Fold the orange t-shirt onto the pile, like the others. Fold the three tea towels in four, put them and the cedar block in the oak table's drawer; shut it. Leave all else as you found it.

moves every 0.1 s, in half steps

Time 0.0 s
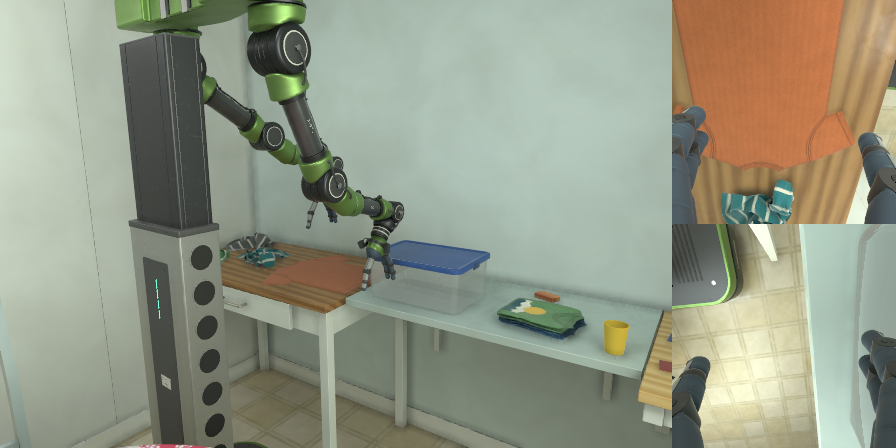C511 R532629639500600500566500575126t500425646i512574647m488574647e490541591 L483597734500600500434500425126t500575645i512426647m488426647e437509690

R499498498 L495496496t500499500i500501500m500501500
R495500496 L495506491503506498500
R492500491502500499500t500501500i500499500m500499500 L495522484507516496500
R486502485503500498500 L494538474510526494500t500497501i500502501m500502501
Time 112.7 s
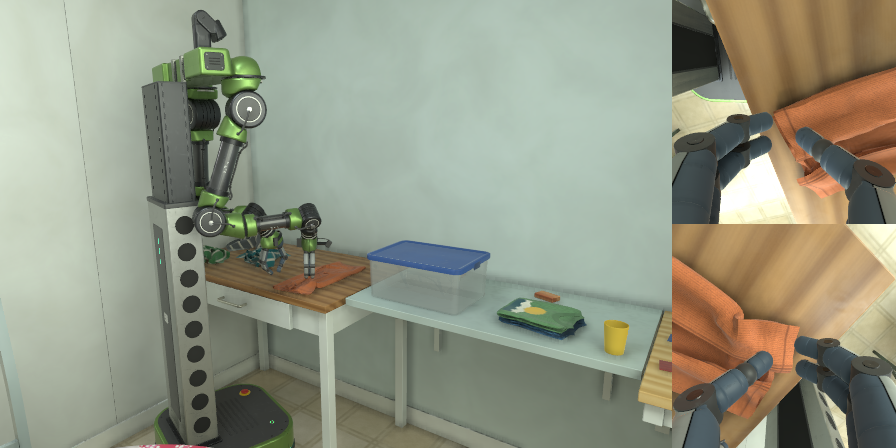C511 R472636688497600495509495400019t500482646i512518647m488517647e394574642 L437637704503600502586497551020t500519646i512482646m488482646e358580755

R511512503493470511500 L493518481507490491500t500501500
R507514500494470510500 L495518487504490491500m500499500
R502516496499472510500 L496520493503494493500
R499520494503474510500 L496520498
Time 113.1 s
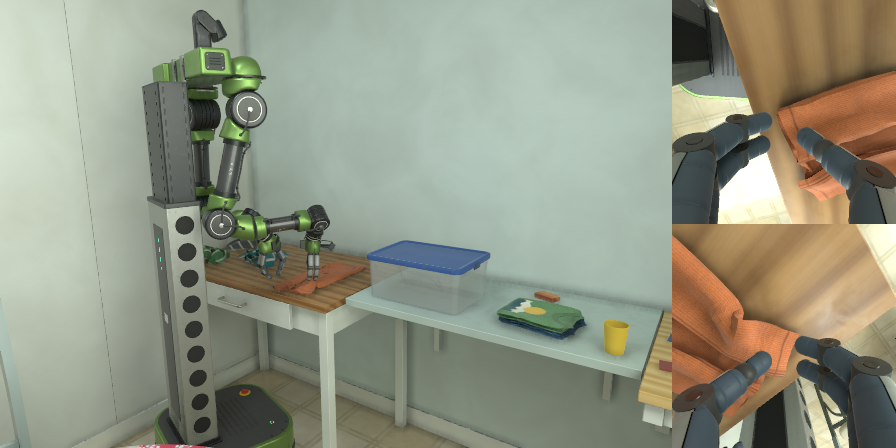C511 R473638688492599492525494403020t500481646i512518647m488518647e401577645 L436640702507600505583491555022t500520646i512481646m488481647e359581754

R493526488507474508500 L497524499
R492530486509474507500 L497524499
R489532486510474508500 L499526498
R489532486509476507500 L500526500
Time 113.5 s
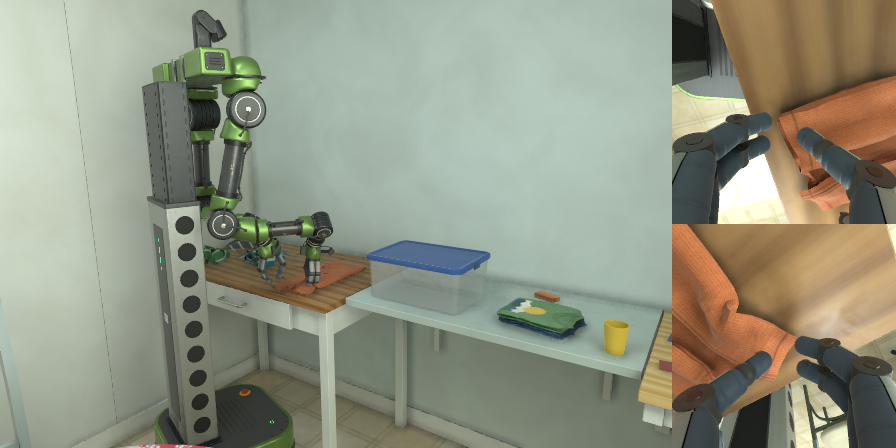C511 R472643686488599495540500408020t500481646i512518647m488518647e403578647 L436644702507600505583491555022t500520646i512481646m488481647e360581754

R491532489506484506500 L500528500
R493532492 L498530501
R495530496 L498528501
R495526496 L497526499
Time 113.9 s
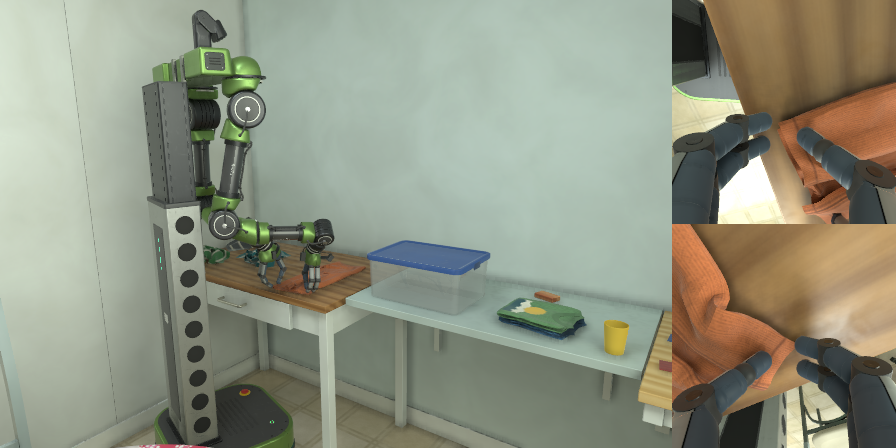C511 R471648684487599496544503410020t500481646i512518647m488518647e404578648 L436648702507600505583491555022t500520646i512481646m488481647e360581753

R496520498 L500520500
R499514498 L500514500
R500510500 L500510500
R500506500 L498508501
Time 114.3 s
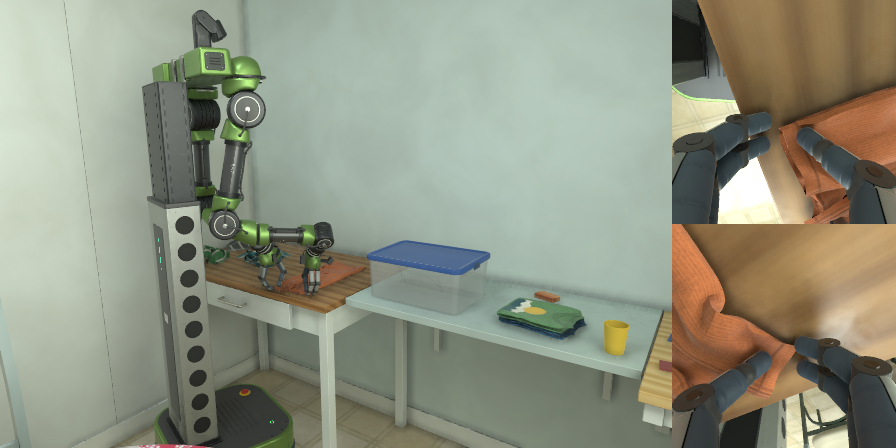C511 R471651684487599496544503410020t500481646i512517646m488518647e405578648 L436651702507600505583491555021t500520646i512481646m488481646e361581753

Ri500501500
R497506499 L498506501
hold
Lt500501500
Ri500502501 Li500499501
Lm500499501
R498504501i500502502
hold
Rt500505498i500499500m500496499 Lt500498499i500501500m500501500
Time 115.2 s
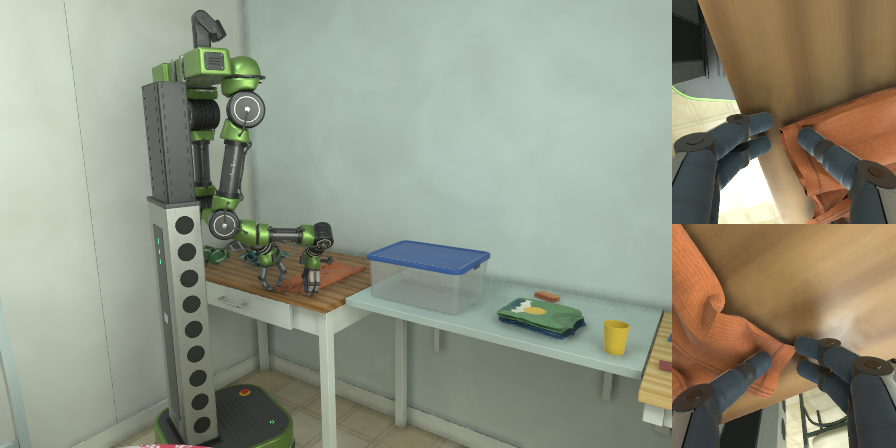C511 R471651684487599496544502410020t500481646i512518646m488518647e405578648 L436651702508600505583491555022t500520645i512482646m488482646e361581753

R497504502t500515494i500491497m500488496 L501504502t500489497i500507498m500507498
R496504505t500523489i500484494m500482493 L502504503t500483494i500512496m500513496
Rt500522489i500482493m500482492 L505504504t500477489i500518493m500518493
R497500507i500486495m500487495 L505502504t500481491i500516494m500516494
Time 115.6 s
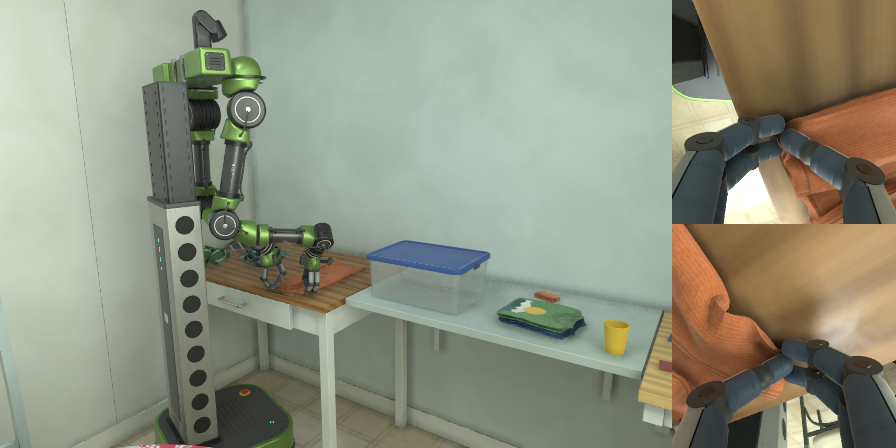C511 R471652685487599496544502410000t500499638i512506642m488504642e405578648 L437652703507600505583491555000t500504639i512494642m488493643e361581753

R496498505t500508497i500491497m500491497 L505500504t500487493i500512495m500512495
R496498505t500502501i500497500m500496500 Lt500489495i500510496m500512495
Rt500498503i500501501m500500501 Lt500489495i500509497m500513495
Rt500499502i500500501m500499500
Rt500499502 Lt500488494i500509496
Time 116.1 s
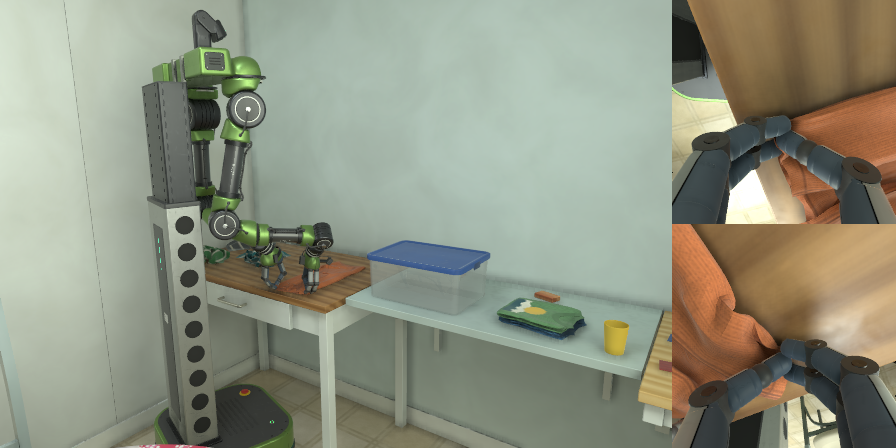C511 R470652685487599496544502410000t500497641i512506644m488505644e405578648 L437652703507600505583491555000t500502640i512497642m488493644e361581752

Rt500501500i500498499m500497499 Li500510496m500514494
Rt500502500i500497499m500496499 Lt500487493i500510495
Rt500503499 Lm500515493
Ri500497499 Li500510495
Ri500496499m500496498
Rm500495498
hold
Rt500503499
R496500500497502499500 L498498501499498503500
R493498500491508501500 L497498502494498506500
R490496499485514502500 L497494502492496510500
